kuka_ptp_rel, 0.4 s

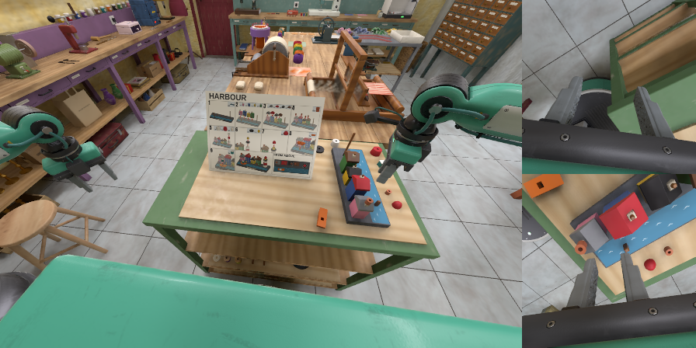R joints 117 58 -110 120 -76 88 -8, 480 -278 192, -3 -4 -100, 93 -38 -1, 27. L joints 77 99 -78 116 -89 88 68, 394 556 123, 1 0 -100, 77 -63 0, 59. Torso joints 619. Base. Camera 130 12 556, 64 9 -76, 14 -99 0

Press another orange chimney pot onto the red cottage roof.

R: PTP_REL {A1 0.10, A2 -3.43, A3 -2.18, A4 -9.74, A5 1.22, A6 0.38, A7 8.96}
L: PTP_REL {A1 0.01, A2 0.04, A3 0.01, A4 0.06, A5 0.00, A6 0.01, A7 0.02}
